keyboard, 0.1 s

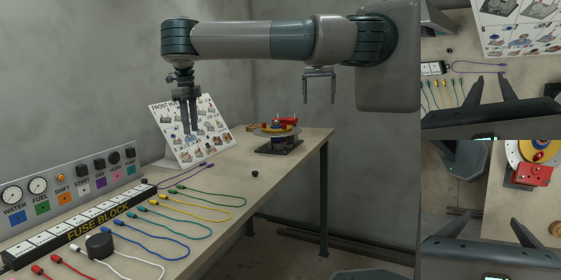R 515 212 1453, -1 100 0, -83 0 56, 118. L -96 226 1110, 0 100 0, 51 0 86, 42. Base. Camera 394, -2 24 97, 100 9 0

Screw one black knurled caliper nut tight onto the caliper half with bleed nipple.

R> d10 w3 L> a20 f1 s13 e1
